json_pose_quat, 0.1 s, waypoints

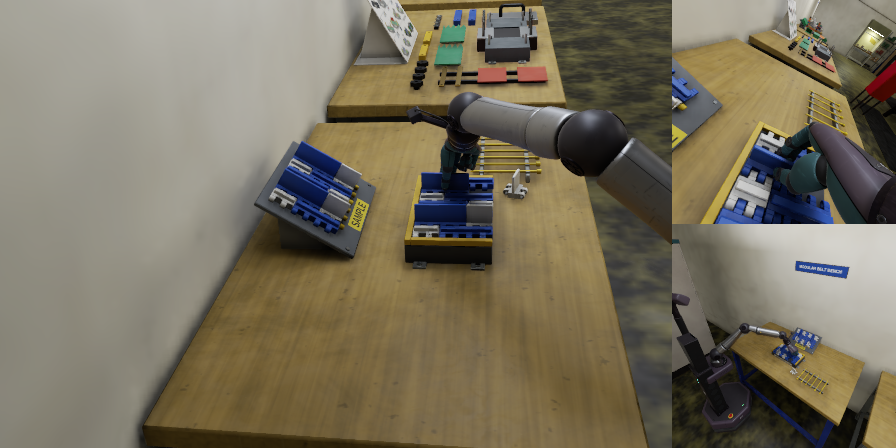R 575 -520 70, 21 -3 -98, -6 -100 2, 1, tips 15 38 124, 24 54 126, 6 55 125, -10 43 56, -22 42 51. Base. Camera 471 1023 766, 20 -87 -45, -98 -18 -8
{"arm": {"position": [0.575, -0.520, 0.070], "rotation": [0.011, 0.994, -0.030, 0.106], "gripper": 0.001, "thumb": [0.015, 0.038, 0.124], "index": [0.024, 0.054, 0.126], "middle": [0.006, 0.055, 0.125], "ring": [-0.010, 0.043, 0.056], "little": [-0.022, 0.042, 0.051]}, "base": [0.000, 0.000, 0.000]}

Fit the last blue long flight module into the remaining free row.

{"arm": {"position": [0.576, -0.519, 0.071], "rotation": [0.014, 0.994, -0.029, 0.107], "gripper": 0.000, "thumb": [0.015, 0.037, 0.124], "index": [0.024, 0.055, 0.126], "middle": [0.006, 0.056, 0.125], "little": [-0.021, 0.041, 0.051]}}
